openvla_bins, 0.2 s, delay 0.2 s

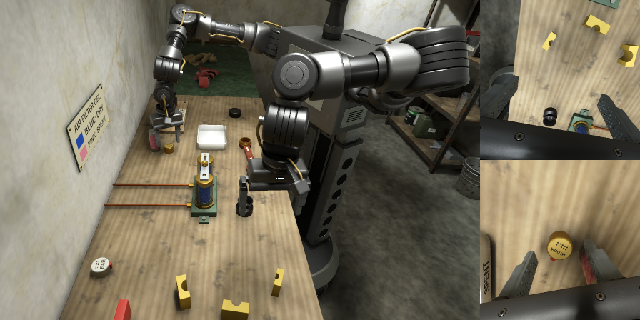R -280 -73 1186, -7 81 59, -87 24 -43, 65. L 66 105 655, -7 80 59, -99 0 -12, 110. Base. Camera 707, 7 -81 -59

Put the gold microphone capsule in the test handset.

128 131 130 128 128 128 124 128 128 128 128 128 128 255 128 128 128
